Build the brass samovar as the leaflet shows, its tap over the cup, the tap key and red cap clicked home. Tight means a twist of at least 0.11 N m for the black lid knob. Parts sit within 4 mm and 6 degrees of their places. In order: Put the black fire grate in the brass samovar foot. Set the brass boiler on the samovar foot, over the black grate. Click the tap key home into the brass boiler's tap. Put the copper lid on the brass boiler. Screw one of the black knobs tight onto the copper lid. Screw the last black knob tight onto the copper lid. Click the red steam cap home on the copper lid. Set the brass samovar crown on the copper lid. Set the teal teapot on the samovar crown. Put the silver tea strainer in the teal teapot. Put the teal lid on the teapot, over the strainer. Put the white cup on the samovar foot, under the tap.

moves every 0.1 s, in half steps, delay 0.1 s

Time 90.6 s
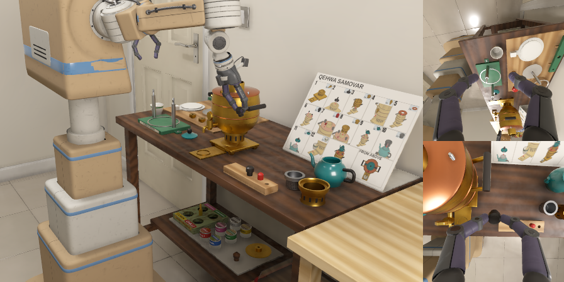C520 R524603619532592520560497420019t500484645i500519646e507523555 L434591767513597478588499547056t500537646i500464647e373512765

R489418576485464492500e493410583
R488422580483464498500e487422587
R485428586480462504500e477426598
R484438590478464510500e472438606
R480456597477464517500e473460621
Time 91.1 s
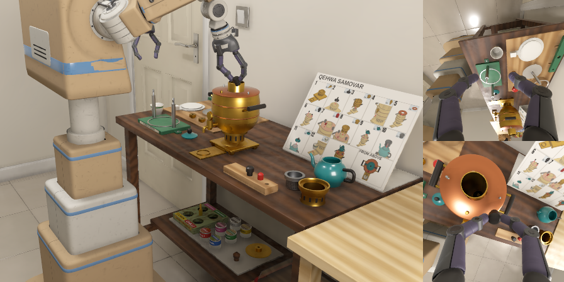C520 R521581642528594517584484448019t500484645i500519646e503498582 L434591767513597478588499547056t500537646i500464647e373512765

R475476601476466521500
R473504594479468524500
R472524582482472524500
R480534562486480519500e464526604
R487536542490486515500e467526583
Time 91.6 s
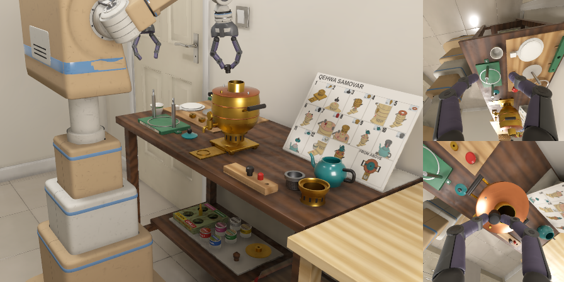C520 R515580664508600504597493475019t500484645i500519646e497498609 L434591767513597478588499547056t500537646i500464647e373512765

R494532519496492507500
R496526504500496503500
R500514497
hold
hold
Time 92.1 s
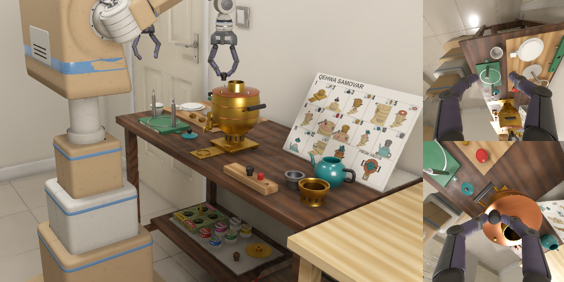C520 R513588670500600499598499482019t500484645i500519646e494503620 L434590767513597478588499547056t500537646i500464647e373512765

hold
hold
hold
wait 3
R500498494
R500498492
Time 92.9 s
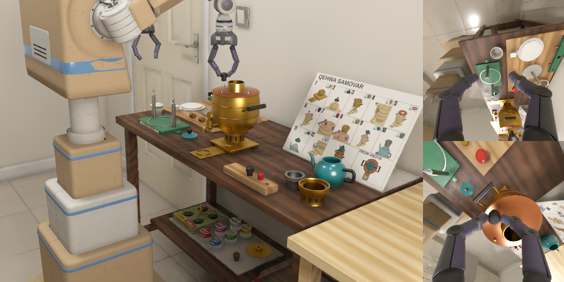C520 R513588671501600499598499482019t500484645i500519646e494503620 L434591767513597478588499547056t500537646i500464647e373512765

hold
R498498496
hold
hold
R500500494
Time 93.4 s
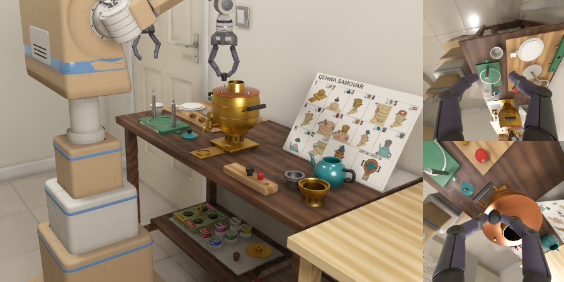C520 R513588670501600499598499482019t500484645i500519646e494503619 L434591767513597478588499547056t500537646i500464647e373512765

R501504493499500501500
R501508493
R500508494
R498508496
R498508496
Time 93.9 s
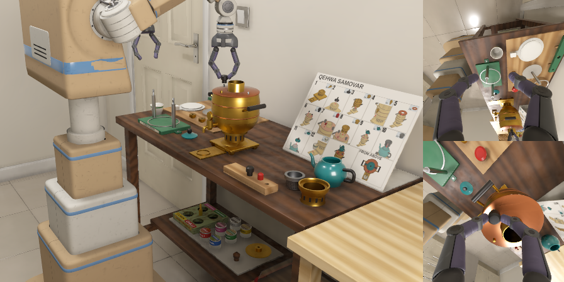C520 R513590670500600499598500482019t500484645i500519646e494504620 L434591767513597478588499547056t500537646i500464647e373512765

R498508496
R498508496
R498508496
R498506496
R498504496
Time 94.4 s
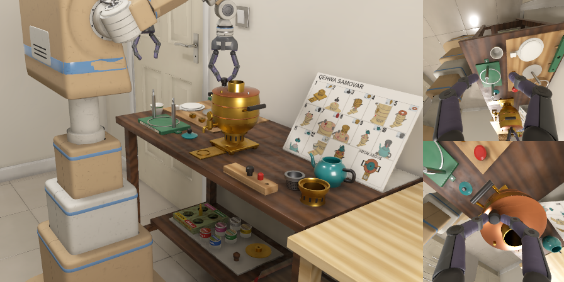C520 R513593670500600499598500482019t500484645i500519646e495505620 L434591767513597478588499547056t500537646i500464647e373512765

R498498496
hold
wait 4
R500498497500544500500
R500498497501588499500
R500498497501608499500
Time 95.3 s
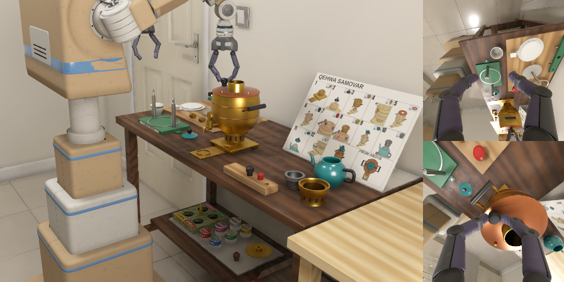C520 R513592670500600499593500463019t500484645i500519646e496507620 L434591767513597478588499547056t500537646i500464647e373512765

R500498497500608500500e502516507
R500498497500610500500
R500498497499610499500e496508510
R498498496499608499500e496500504
R500498494500610497500t500510496i500483494e496496504
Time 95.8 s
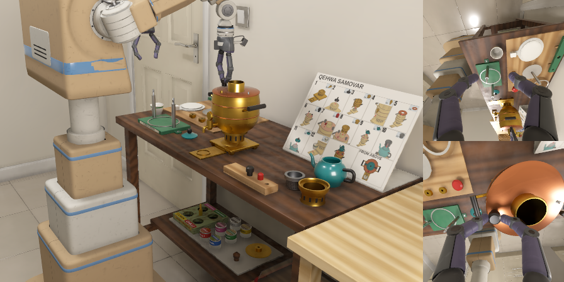C520 R514593670499600499521499402019t500484645i500519646e497509620 L434590767513597478588499547056t500537646i500464647e373512765

R500498494501608499500
R500498494500608500500e498504506
R500498494500608500500e495498506
R500498494499610499500
R500498494499612499500e498506506
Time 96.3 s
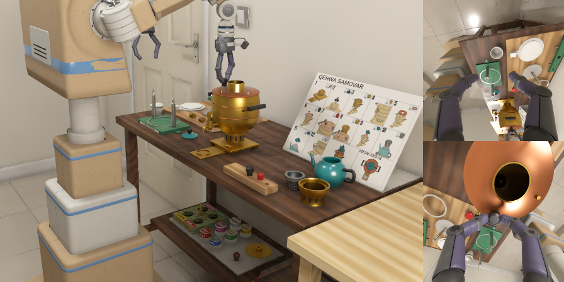C520 R514593670499600499439499421019t500484645i500519646e497508620 L434591767513597478588499547056t500537646i500464647e373512765

R500498494500610500500e498502506
R498498496500608497500e497500503
R497500495500610497500e499504504
R497498495500610500500e499504504
R497498495500610500500e499504504
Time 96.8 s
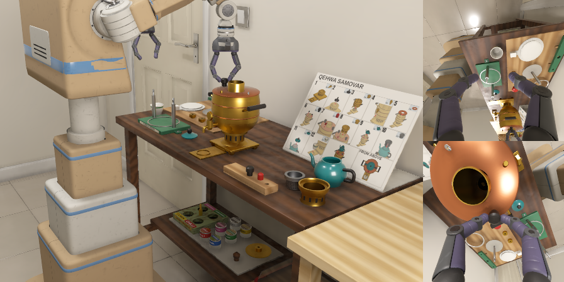C520 R514593670500600499400500507019t500484645i500519646e497508619 L434591767513597478588499547056t500537646i500464647e373512765

R498500496500608500500e499504504
R497498495500610500500e499504504
R497498495500610500500e499504504
R497500495499610499500e498504506
R498498496500610497500e498504506
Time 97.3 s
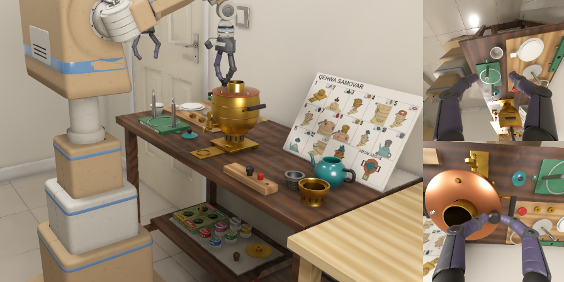C520 R514593669499600499450500587019t500484645i500519646e497509619 L434591767513597478588499547056t500537646i500464647e373512765

R498498496500610497500e498504506
R498498496500610500500e498504506
R496500496500610500500e496500507
R497500497500610500500
R497498497500608500500e502514507
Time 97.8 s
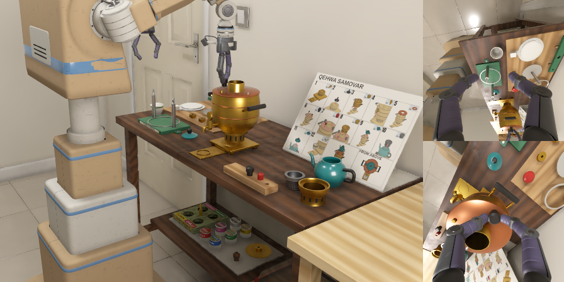C520 R513593669500600499553501585019t500484645i500519646e497509619 L434591767513597478588499547056t500537646i500464647e373512765

R497498497500608500500e499510507
R497500497499604499500
R497498497499568499500
hold
hold
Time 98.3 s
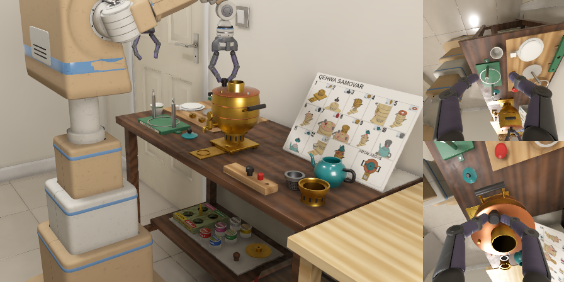C520 R513593670499600498597501523019t500483645i500519646e498511620 L434591767513597478588499547056t500537646i500464647e373512765

hold
Rt500506498i500492497
R498496496501492499500t500499500i500499500
R500490494503454500500t500498500i500502500
R501486496503412500500t500496500i500504500
R501486496503390500500i500503500
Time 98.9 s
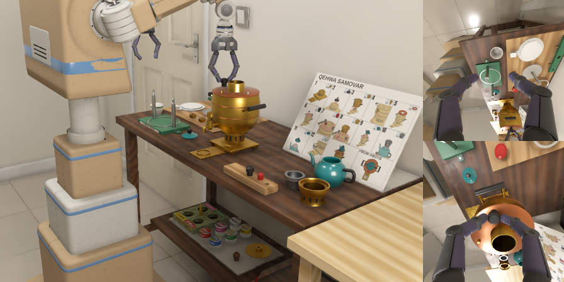C520 R513592670500600499594500535022t500481646i500520646e498510619 L434591767513597478588499547056t500537646i500464647e373512765

R498490496501386499500i500501500e486474501
R498494496500386500500t500497500e483474504
R498496496500384500500i500501500
R498498496500386500500
R500498494500386500500e497500503
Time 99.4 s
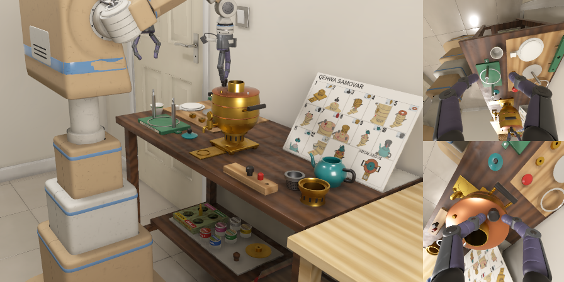C520 R513590670500600500510500600030t500477646i500523646e494503618 L434591767513597478588499547056t500537646i500464647e373512765

R500498494500384500500
R500498497500386500500e500508506
R497498497501384499500e500506506
R498498496501384499500e502508504
R500498494501382499500
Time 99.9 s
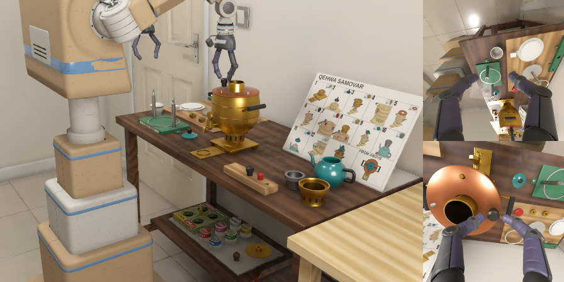C520 R513590670500600501427500568031t500476646i500524646e495503618 L434591767513597478588499547056t500537646i500464647e373512765

R498498496500384500500e498504509
R498498496499382499500e499508510
R500498497500382497500e500508508
R500498497501386499500
R498496496500386500500e498502506
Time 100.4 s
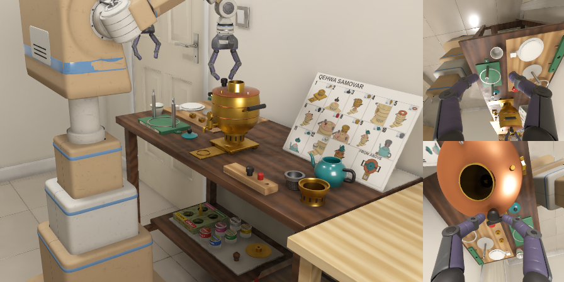C520 R514590670500600501408501460031t500476646i500524646e495502618 L434591767513597478588499547056t500537646i500464647e373512765

R498498496500386500500e499508507
R498498496500384500500e500508506
R498498496500384497500e498502506
R498498496501386499500e498502506
R498498496500386500500e498504506
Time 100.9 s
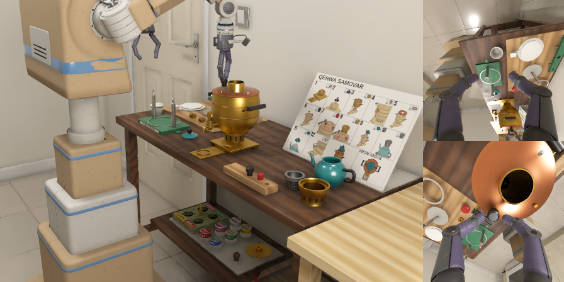C520 R513590670500600500487500401031t500476646i500524646e495502618 L434591767513597478588499547056t500537646i500464647e373512765

R500498497500384500500e499506507
R500498497501384499500e499504507
R498498496501384499500e499502504
R498498496501382499500
R498498496500382500500
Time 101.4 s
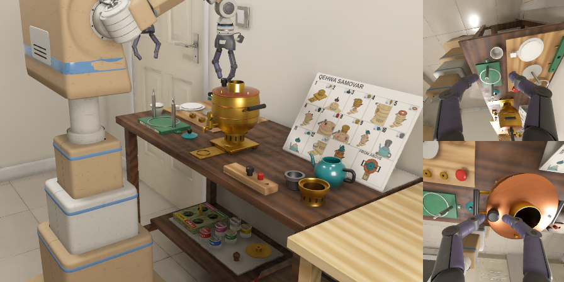C520 R514590670500600501578500438031t500476646i500524646e494502618 L434591767513597478588499547056t500537646i500464647e373512765

R498502496499384499500
R498506496500390500500
R498508496500428500500
R498508496
hold
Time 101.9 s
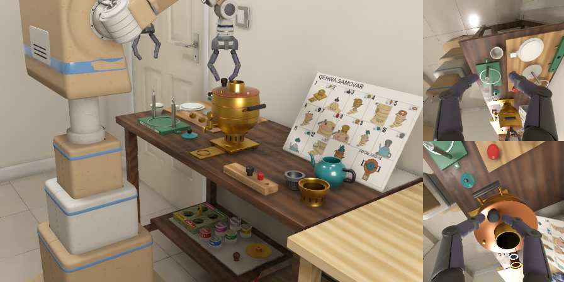C520 R513592670500600500599500516031t500476646i500524646e492499619 L434591767513597478588499547056t500537646i500464647e373512765

R500500497
hold
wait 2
Rt500504500i500496500
R500498497
Rt500504500i500496500
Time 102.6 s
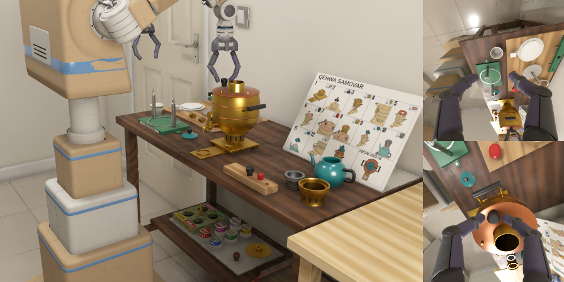C520 R513593670500600500599500516027t500479646i500522646e492500620 L434591767513597478588499547056t500537646i500464647e373512765

Rt500504500i500496500
Rt500499500i500496500
R500498497t500499500i500499500
Rt500505498i500494498
R498498496500506500500t500510497i500488496
R498498496500544500500t500513495i500483493
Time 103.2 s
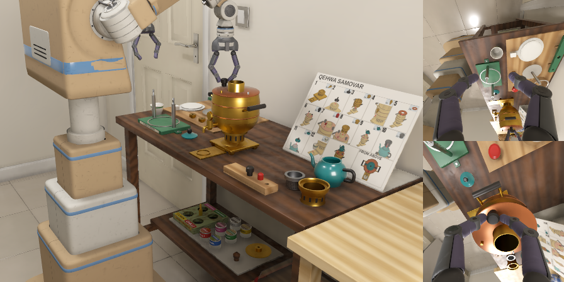C520 R514593670500600500599500516021t500481646i500518646e492500620 L434591767513597478588499547056t500537646i500464647e373512765

R500498497501588501500t500512496
R500496497501610501500
R498496496500616500500
R498498496500616500500
R497498497500618500500
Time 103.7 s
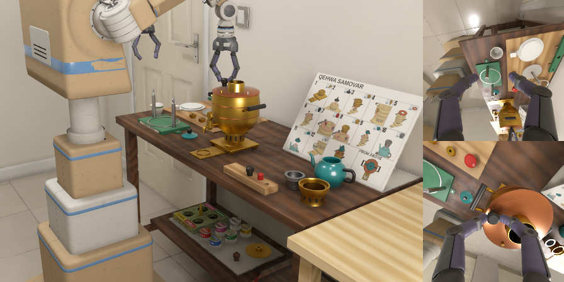C520 R514593670500600500579500439019t500482646i500518646e495504619 L434591767513597478588499547056t500537646i500464647e373512765

R497498497500616500500
R498498496500614500500
R498498496500616500500
R498498496500614500500e502510504
R498498496501618501500e498502506
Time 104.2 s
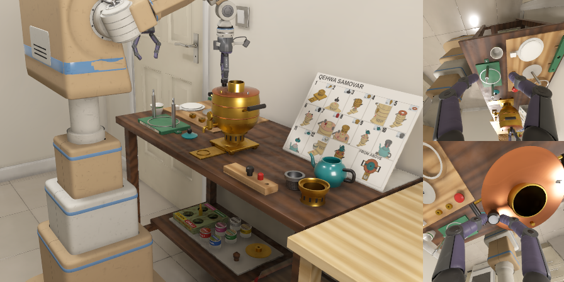C520 R514593670500600500488500401019t500482646i500518646e498509618 L434591767513597478588499547056t500537646i500464647e373512765

R498496496501616501500e496498504
R498498496500616500500
R498498496500614500500e498506509
R498498496501618501500e496500507
R498498496501616501500e495498509
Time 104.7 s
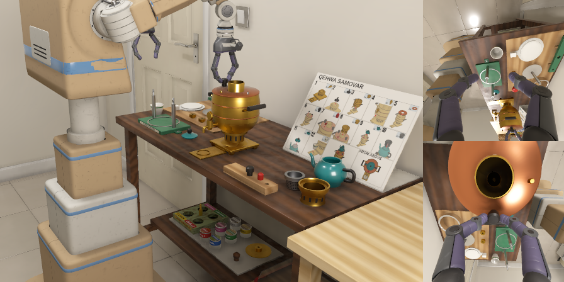C520 R514593670500600501413501451019t500482646i500517646e498509618 L434591767513597478588499547056t500537646i500464647e373512765

R498498496501618501500e496502510
R498498496500616500500e496502507
R498498496500614500500e498504506
R498498496501616501500e499506507
R498498496501616501500e499504504
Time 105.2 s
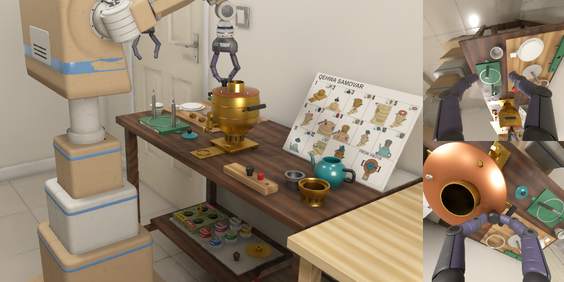C520 R514593670501600500419500559019t500482646i500517646e498509618 L434591767513597478588499547056t500537646i500464647e373512765

R498498496501616501500e498502506
R498498496501618501500
R498498496501616501500e499506507
R498498496501618501500e496500507
R498498496499618501500e493498507
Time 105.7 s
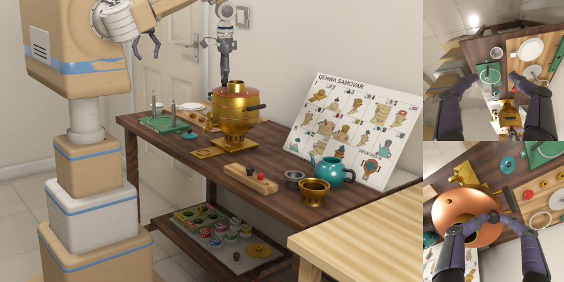C520 R514593670500600501510499600019t500482646i500518646e498509618 L434591767513597478588499547056t500537646i500464647e373512765

R498498496501616501500
R498498496501614501500e504512501
R500498494501614501500e500508506
R498498496500610500500
R498498496500572500500
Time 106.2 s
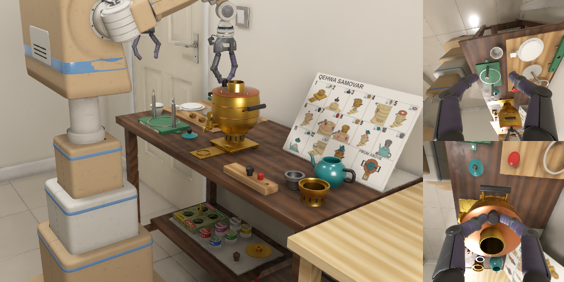C520 R514593670500600501591500543019t500482646i500518646e498511618 L434591767513597478588499547056t500537646i500464647e373512765

hold
hold
hold
R498496496t500506498i500491497
R498494496500492500500t500499500i500499500
R498488496500454500500t500498500i500502500
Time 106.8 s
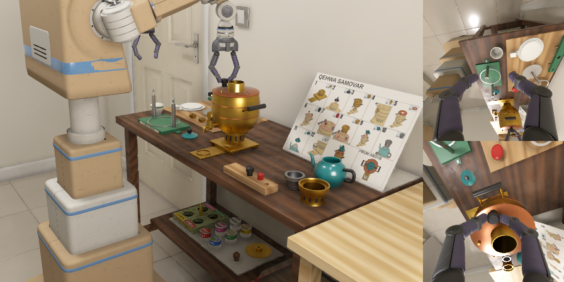C520 R514593670500600501597500523020t500482646i500518646e499511618 L434591767513597478588499547056t500537646i500464647e373512765

R498484496500412500500t500496500i500504500
R498484496499390499500
R497490497500384500500e482474508
R497494497500386500500t500499500i500502500
R498496496500384500500t500499500
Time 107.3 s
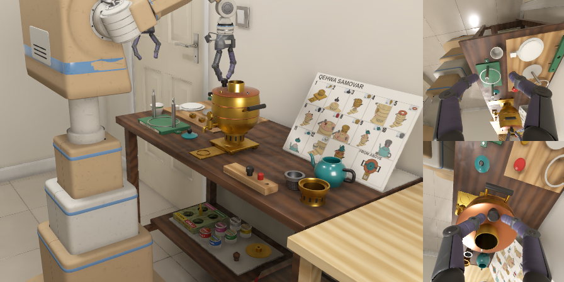C520 R514590670500600500549500587028t500477646i500522646e495505619 L434591767513597478588499547056t500537646i500464647e373512765

R500498494500384500500
R498498496500384500500t500499500e495498506
R500498497500384500500
R498498496500384500500e500506506
R498498496500386500500e502508504
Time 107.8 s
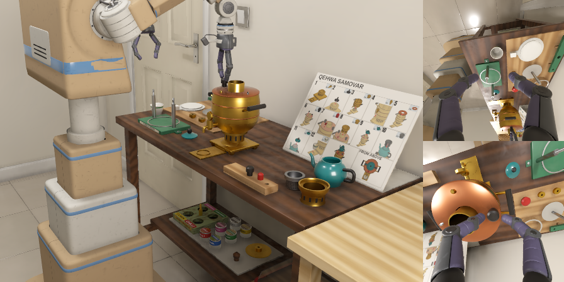C520 R514590670500600500450500587030t500476646i500523646e494503619 L434591767513597478588499547056t500537646i500464647e373512765

R498498496500384500500e502508504
R500498497500384500500
R498498496500382500500e498504506
R498498496500386500500e502510504
R498498496500384500500
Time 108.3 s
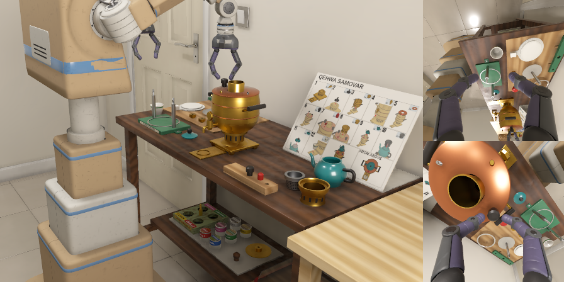C520 R514590670500600500400500502030t500476646i500523646e495503619 L434591767513597478588499547056t500537646i500464647e373512765

R500498497501382499500e498502506
R498496496500384500500e499504504
R498498496500384500500e500506506
R498498496500384500500e498504506
R498498496500382500500e498504506
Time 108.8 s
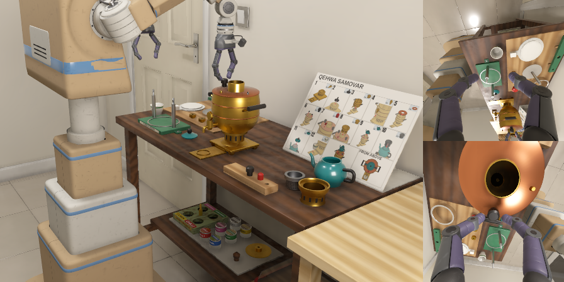C520 R514590670500600500448500414030t500476646i500523646e494503619 L434591767513597478588499547056t500537646i500464647e373512765

R498498496500386500500e498502506
R498498496500386500500e499504504
R498498496500384500500e499504504
R500498497500384500500e499506504
R500496497500384500500
